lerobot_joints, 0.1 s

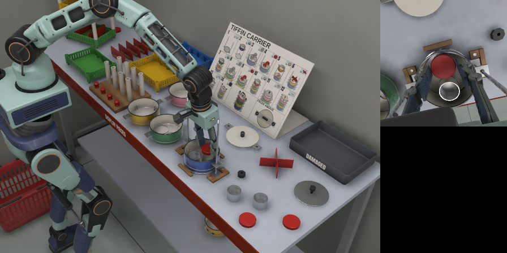R joints 50 55 -21 72 31 54 -79, 365 -543 65, 16 -1 -99, -1 -100 1, 53. Torso joints 406. Base. Camera -351 -1339 1011, 49 61 -63, 78 -63 0
{"j1.pos": 49.7, "j2.pos": 55.3, "j3.pos": -21.0, "j4.pos": 72.2, "j5.pos": 31.4, "j6.pos": 53.8, "j7.pos": -79.5, "grip.pos": 38, "t1.pos": 405.7, "forward.pos": 0.0, "left.pos": 0.0, "turn_left.pos": 0.0}

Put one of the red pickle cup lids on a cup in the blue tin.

{"j1.pos": 49.7, "j2.pos": 55.2, "j3.pos": -21.0, "j4.pos": 72.2, "j5.pos": 31.4, "j6.pos": 53.8, "j7.pos": -79.5, "grip.pos": 46, "t1.pos": 405.6, "forward.pos": -0.1, "left.pos": -0.2, "turn_left.pos": 0.0}
